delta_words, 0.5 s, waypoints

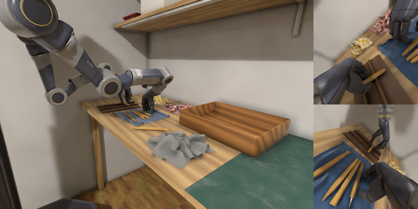R -46 288 917, -1 100 2, -64 -2 77, 40, tips 14 19 124, 21 75 125, 4 74 125, -13 75 122, -27 76 109. L -206 269 1067, -1 100 2, -84 0 -55, 24, tips 15 -27 124, 21 -67 126, 4 -66 125, -13 -67 122, -28 -69 109. Base. Camera 1070, 0 27 96, 100 -1 0

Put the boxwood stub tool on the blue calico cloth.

R left 5 down 6 near 4 cw 3 open 1t500500500i500500500m500500500r500500500l500500500 L right 1 down 9 tipaway 0t500500500i500500500m500500500r500500500 B500500500
